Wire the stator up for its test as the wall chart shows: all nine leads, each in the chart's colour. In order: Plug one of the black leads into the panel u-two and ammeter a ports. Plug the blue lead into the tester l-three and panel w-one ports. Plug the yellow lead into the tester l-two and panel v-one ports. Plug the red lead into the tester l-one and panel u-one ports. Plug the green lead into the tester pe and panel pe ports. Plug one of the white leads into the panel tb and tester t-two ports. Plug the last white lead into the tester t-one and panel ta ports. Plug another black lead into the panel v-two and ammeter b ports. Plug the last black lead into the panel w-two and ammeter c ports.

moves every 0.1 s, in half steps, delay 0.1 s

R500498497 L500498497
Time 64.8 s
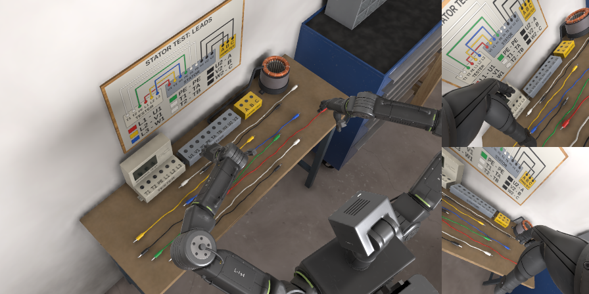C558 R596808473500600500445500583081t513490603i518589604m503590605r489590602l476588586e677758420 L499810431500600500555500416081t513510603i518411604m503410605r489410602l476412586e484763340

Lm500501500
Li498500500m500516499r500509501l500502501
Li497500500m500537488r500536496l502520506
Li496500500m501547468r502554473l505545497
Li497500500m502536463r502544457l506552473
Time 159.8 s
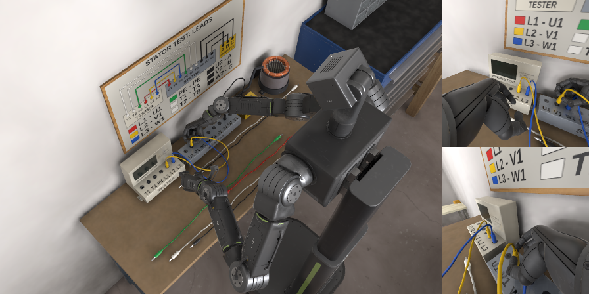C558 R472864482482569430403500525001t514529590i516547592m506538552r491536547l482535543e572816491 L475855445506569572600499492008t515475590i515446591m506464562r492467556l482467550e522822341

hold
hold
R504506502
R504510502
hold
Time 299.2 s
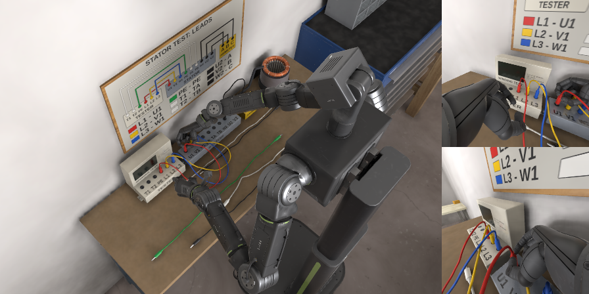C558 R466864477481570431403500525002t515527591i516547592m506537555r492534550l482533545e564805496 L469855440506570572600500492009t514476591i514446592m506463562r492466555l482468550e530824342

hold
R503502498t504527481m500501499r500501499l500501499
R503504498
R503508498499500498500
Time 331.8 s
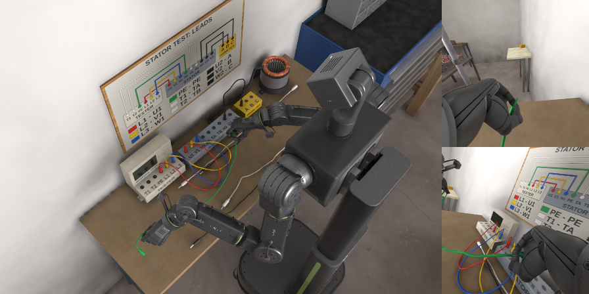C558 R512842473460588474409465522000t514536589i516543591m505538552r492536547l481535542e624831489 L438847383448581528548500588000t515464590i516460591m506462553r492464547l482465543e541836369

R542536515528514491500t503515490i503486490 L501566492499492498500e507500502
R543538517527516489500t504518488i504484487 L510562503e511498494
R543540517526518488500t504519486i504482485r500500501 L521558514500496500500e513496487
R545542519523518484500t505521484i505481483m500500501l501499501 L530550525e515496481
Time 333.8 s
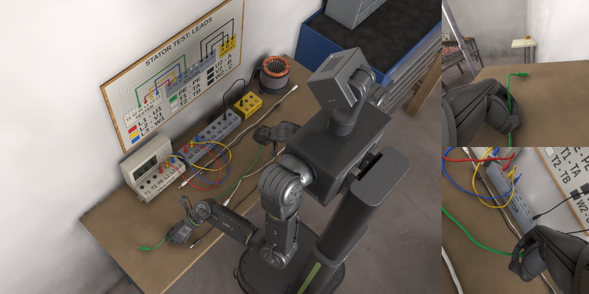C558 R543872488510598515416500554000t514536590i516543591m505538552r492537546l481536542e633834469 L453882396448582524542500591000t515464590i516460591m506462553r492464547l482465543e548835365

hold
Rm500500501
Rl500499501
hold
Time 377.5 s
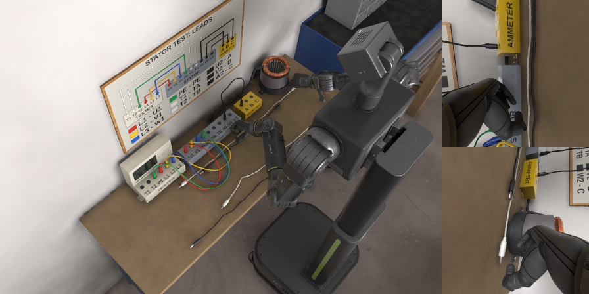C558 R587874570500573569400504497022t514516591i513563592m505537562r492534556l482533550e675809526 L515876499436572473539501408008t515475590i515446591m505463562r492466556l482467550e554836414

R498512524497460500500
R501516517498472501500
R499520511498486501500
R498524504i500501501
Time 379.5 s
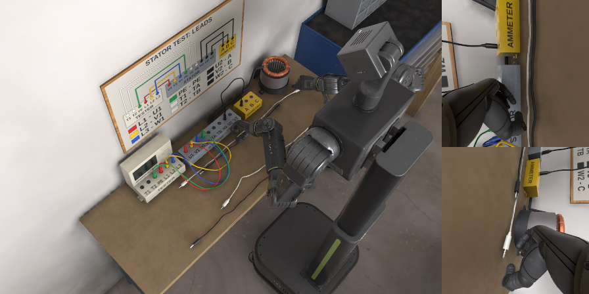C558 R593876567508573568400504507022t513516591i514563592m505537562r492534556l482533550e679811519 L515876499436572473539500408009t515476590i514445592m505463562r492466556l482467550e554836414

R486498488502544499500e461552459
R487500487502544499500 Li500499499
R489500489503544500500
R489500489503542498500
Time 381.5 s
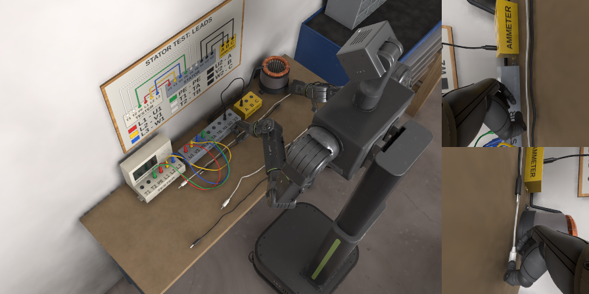C558 R587881566514572568402500520013t514521590i514557592m505537562r492534555l483533550e670821512 L515876499435572475536500407009t515476590i515446592m505463562r492466556l482467550e553836413

hold
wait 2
L500498497
R500498497 L504498495
L505496494
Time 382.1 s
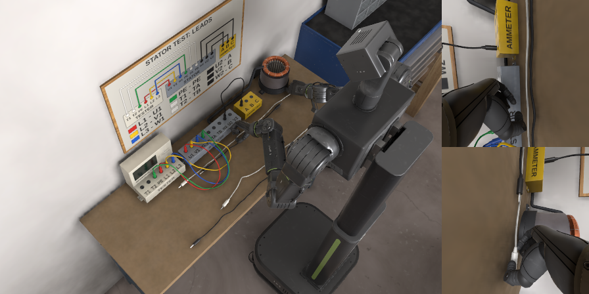C558 R586882566514572568402500520014t514521591i514557592m505537562r492534555l483533550e669822512 L515876499435572475536500407009t515476590i515446592m505463562r492466556l482467550e553836413

hold
hold
hold
R500498497
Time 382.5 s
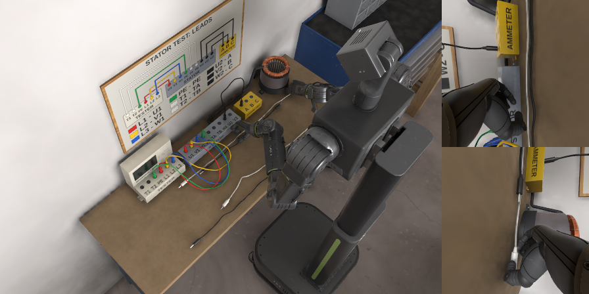C558 R586882566514572568402500520014t514521591i514557592m505537562r492534555l483533550e670822512 L515876498435572475536500407009t515476590i515446592m505463562r492466556l482467550e553836412

Rt500501500i500499500
R501498494500508500500
R504498492500520500500t501507498i501493498m500500499r500500499
R505498491500530500500t500503500i500497500m500500501r500501500
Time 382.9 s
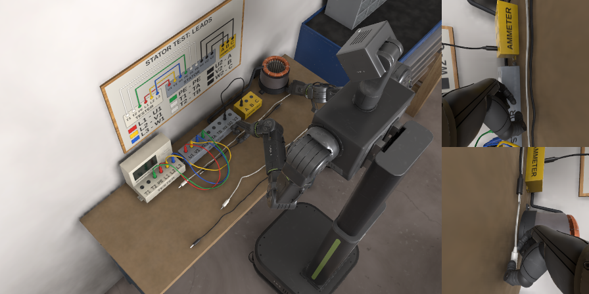C558 R587882566515572568402500522013t514522591i514557592m505537562r492534555l483533550e669822511 L515876498435572475536500407009t515476590i515446592m505463562r492466556l482467550e553836412

R507498489500536500500t501505498i501495498m500500499r500500499
R507498489499538498500t501509496i502491496m500500497r500500498l500500498
R507498489499538498500t501509496m500500497
R507496489500538500500t501507498i501494498m500500497r500500497l500500498
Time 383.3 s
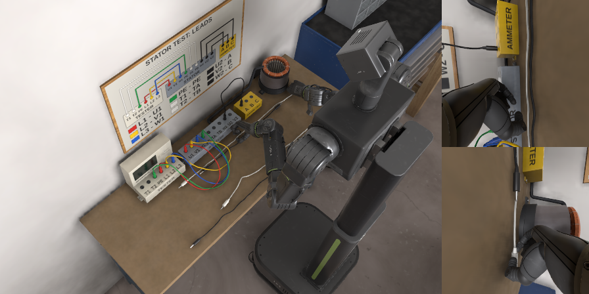C558 R588882564528573562409500541004t515528589i515551590m505537561r492534554l483533549e665827505 L515876498435572475536500407009t515476590i515446592m505463562r492466556l482467550e553836412

R507498489500538500500t500504499i500496499m500500497l500500498
R505498491502530499500t500502499i500498500r500500498
Rt500500499i500499500m500500497r500500498l500500498
Rt500499500i499500500r500500498
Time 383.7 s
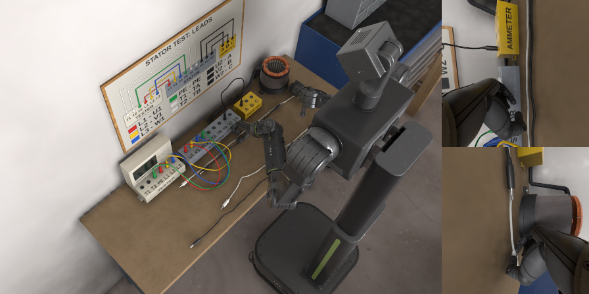C558 R590881563540573555419500559002t515529590i515550590m505537557r492534552l482533547e659831499 L515876498435572475536500407009t515476590i515446592m505463562r492466556l482467550e553836412

Rt500501500i500499500r500501499l500501499
Rt500501501m500500501
Rt500500501i500500501m500500502r500501501l500500501
Rm500500503
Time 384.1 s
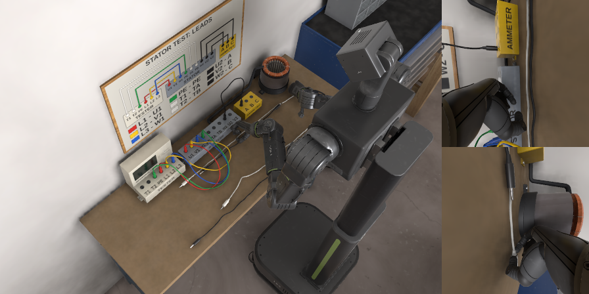C558 R590881562543573554422500562002t515529590i515550591m505537555r492534550l482534545e658832499 L515876498435572475536500407009t515476590i515446592m505463562r492466556l482467550e553836412

Rt500498500i500502500m500500504r500500503l501499502
Rt499496500i499504500m500500505r500499504l500499503
Ri499504500m500500502r500499504l500499503
Rm500500502r500500502l500500503
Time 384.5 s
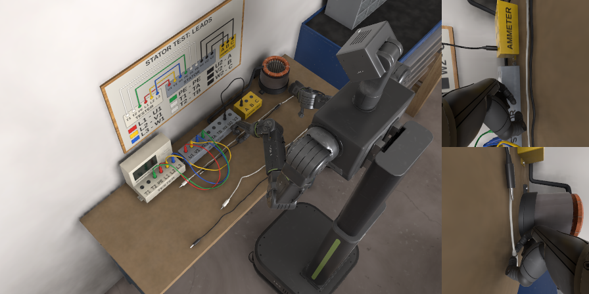C558 R590881562543573554422500562005t515527590i515552591m505537560r492534553l482533547e658832499 L515876498435572475536500407009t515476590i515446592m505463562r492466556l482467550e553836412

Rr500500501
R502498499
R502498503m500500501
hold
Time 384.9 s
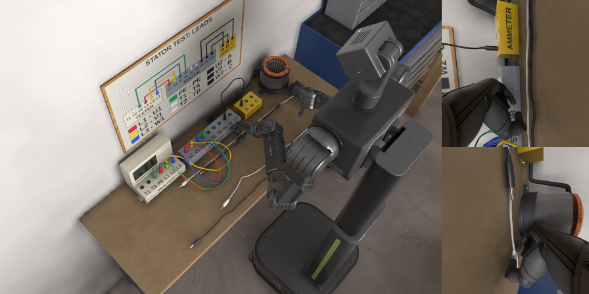C558 R590881562543573554422500562008t514525590i515554591m505536562r492534555l482533550e658831499 L515876498435572475536500407009t515476590i515446592m505463562r492466556l482467550e553836412

hold
R502498499
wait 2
Rt500503500i500497500
Rt501504500i501495500
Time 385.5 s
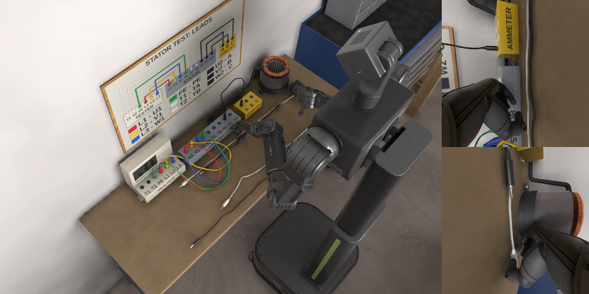C558 R590881563543573554422500562008t514525590i515554591m505536562r492534555l482533550e658831499 L515876498435572475536500407009t515476590i515446592m505463562r492466556l482467550e553836412

hold
Ri500495500
Rt500498500i500499500
Rt501508496i502491495m500500499r499500499l500500499
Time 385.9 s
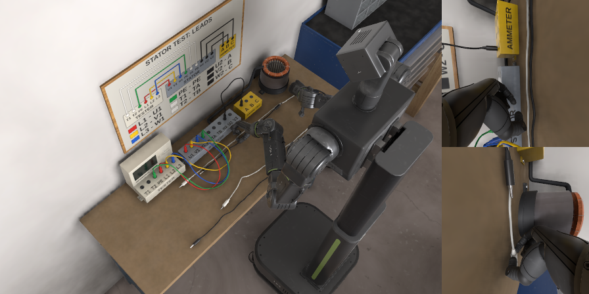C558 R590881563543573554422500562003t515527590i515550592m505536562r492534555l482533550e658831499 L515876498435572475536500407009t515476590i515446592m505463562r492466556l482467550e553836412

Rt502517490i504484489m500500497r500500498l500500498
Rt503522486i504481485r500500497
Rm500500497l501500498
Rt504523484i505479485m500500497r500500498l501500498
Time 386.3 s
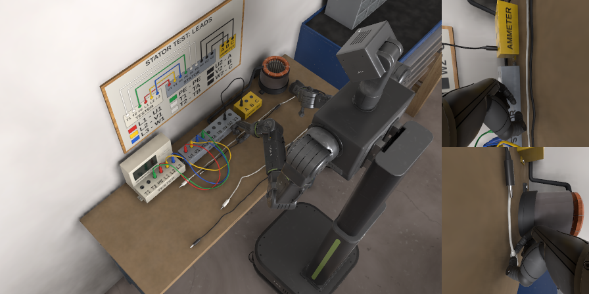C558 R590881563543573554422500562002t514528590i516548591m505536560r492534553l482533548e658831499 L515876498435572475536500407009t515476590i515446592m505463562r492466556l482467550e553836412

Rt504523484r500500498
Rm500500497r500500498l500500498
R502498499r500500498l500500498
R502492499
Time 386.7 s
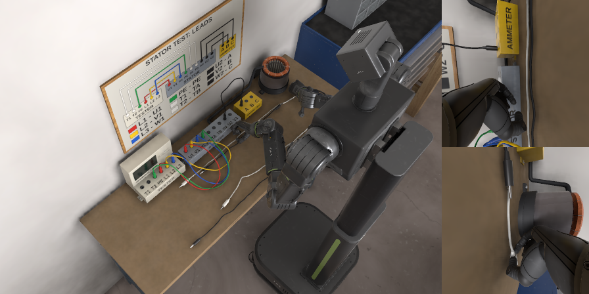C558 R590881563543573554422500562002t514528591i516548592m506537556r492533551l482533546e658831499 L515876498435572475536500407009t515476590i515446592m505463562r492466556l482467550e553836412

R502482499t504524482m500500498r500501498l500500498e507496509
R499470496
R496464495
R498474494i505479483m500501499r499501499l500501499
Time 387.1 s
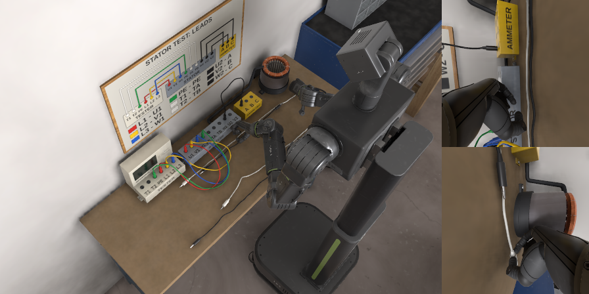C558 R590878563543573554422500562002t514528591i515548592m506537554r492534548l482533544e659831500 L515876498435572475536500407009t515476590i515446592m505463562r492466556l482467550e553836412

hold
R500496497
hold
Rm500500499r500501499l500501499
hold
R503498500
R512500509
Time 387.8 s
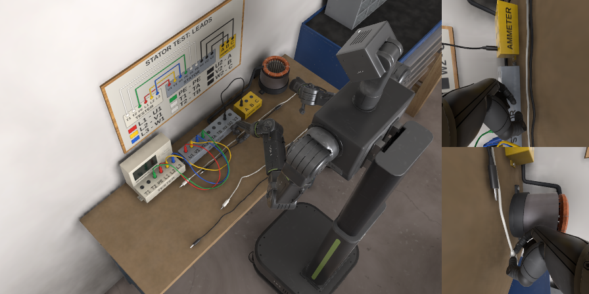C558 R590876563543573554422500562002t514528591i516548592m506537553r491536547l482535543e659831500 L515876498435572475536500407009t515476590i515446592m505463562r492466556l482467550e553836412

R523504517
R530510522
R529516521
R520522513
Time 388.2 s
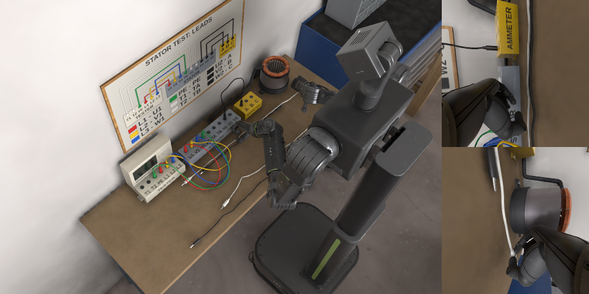C558 R592876565543572554422500562002t514528591i516548592m506537552r491536547l482535543e662830501 L515876498435572475536500407009t515476590i515446592m505463562r492466556l482467550e553836412

R509524505
hold
R500506497
hold
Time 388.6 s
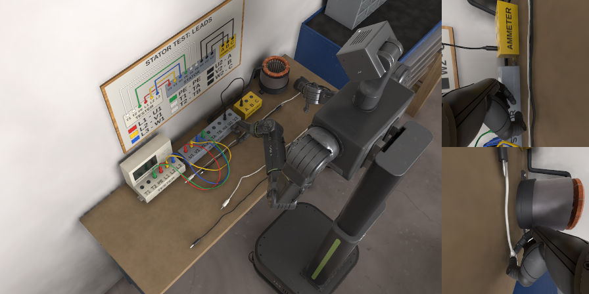C558 R596880567543573554422500562002t514528591i516548592m506537552r491536547l482535543e662829501 L515876498435572475536500407009t515476590i515446592m505463562r492466556l482467550e553836412

hold
hold
Rt503518489i503484490
Rt501506497i501495497
Rt500499500i500501500
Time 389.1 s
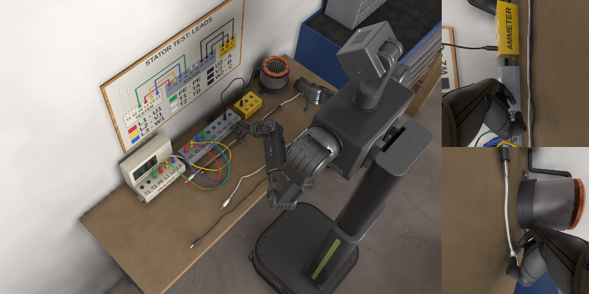C558 R596881567543573554422500562002t514528591i516548592m506537552r491536547l482535543e662829501 L515876498435572475536500407009t515476590i515446592m505463562r492466556l482467550e553836412

Rt500498500
Rt500497500i500502500
Rt500497500i499503500
Rt500496500i499505500m500500502r500500501l500500501
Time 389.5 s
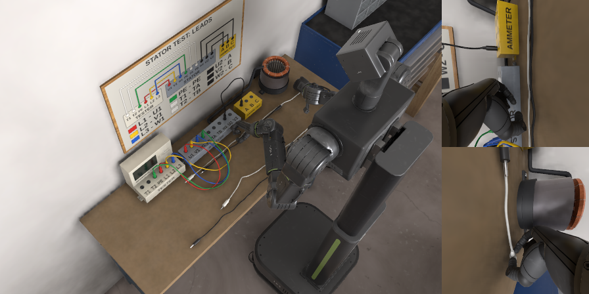C558 R596881567543573554422500562004t514527591i516549592m506537552r491536547l482535543e662829501 L515876498435572475536500407009t515476590i515446592m505463562r492466556l482467550e553836412

Rt500498500m500500505r500499503l500499503
Rl501497504
Rm500500505r500499505l500499503
Rt500501499m500500505
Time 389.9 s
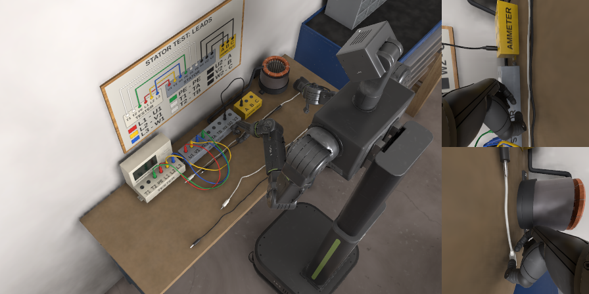C558 R596881567543573554422500562010t514524591i515554592m506537556r492535549l482534545e662829501 L515876498435572475536500407009t515476590i515446592m505463562r492466556l482467550e553836412

Rr500500503l500500501
R500494497m500499503l501500501
R500488497r500500502
R500480497l500500501
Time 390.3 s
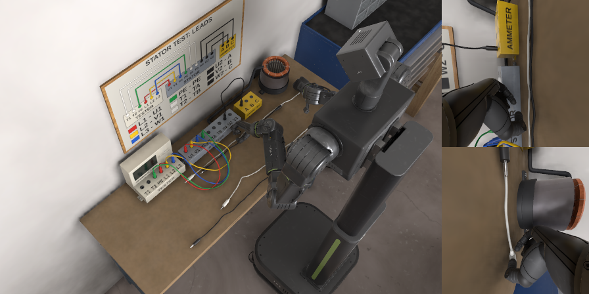C558 R596880567543573554422500562009t514524590i515554592m506537561r492534553l482533547e662829501 L515876498435572475536500407009t515476590i515446592m505463562r492466556l482467550e553836412

R502476499l500500501
R502474499r500500501l500500501
R499482498l500500501
R499490498r500499501l500500501
